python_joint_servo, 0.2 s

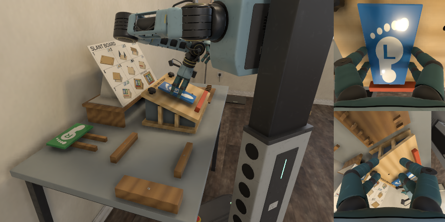R joints 80 37 -80 81 -76 82 26, 523 -104 246, -11 41 -90, -96 -27 0, 40, tips 19 -28 131, 19 28 131, -19 28 131, -19 -28 131. L joints 87 37 -110 133 -119 92 56, 342 139 152, 23 24 -94, 72 -70 0, 84, tips 19 50 131, 19 -50 132, -19 -50 131, -19 50 131. Torso joints 740. Base. Camera -518 616 499, 82 -40 -42, -44 -90 0
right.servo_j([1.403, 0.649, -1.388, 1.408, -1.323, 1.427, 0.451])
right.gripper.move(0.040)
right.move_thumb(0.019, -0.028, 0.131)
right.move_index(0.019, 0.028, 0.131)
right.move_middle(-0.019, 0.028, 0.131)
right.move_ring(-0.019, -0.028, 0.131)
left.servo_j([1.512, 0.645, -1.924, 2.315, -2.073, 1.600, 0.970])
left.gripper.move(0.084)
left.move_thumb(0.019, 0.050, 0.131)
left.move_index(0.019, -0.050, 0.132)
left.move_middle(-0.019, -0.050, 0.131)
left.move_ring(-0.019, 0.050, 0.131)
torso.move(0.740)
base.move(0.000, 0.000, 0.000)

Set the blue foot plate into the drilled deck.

right.move_middle(-0.019, 0.029, 0.131)
left.servo_j([1.499, 0.643, -1.939, 2.300, -2.095, 1.590, 0.970])
left.gripper.move(0.069)
left.move_thumb(0.019, 0.033, 0.132)
left.move_index(0.019, -0.022, 0.131)
left.move_middle(-0.019, -0.021, 0.130)
left.move_ring(-0.019, 0.022, 0.130)
